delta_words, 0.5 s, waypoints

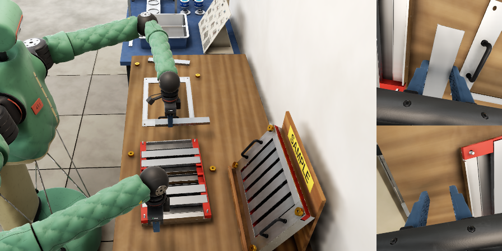R -85 1048 716, 0 100 0, -7 0 100, 35. L -60 1067 1250, 0 100 1, -10 -1 100, 35. Base. Camera 1154, 1 66 75, 100 -2 0

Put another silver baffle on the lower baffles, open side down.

R right 0 L left 36 down 2 near 197 ccw 1 tipleft 1 close 10 B500500500
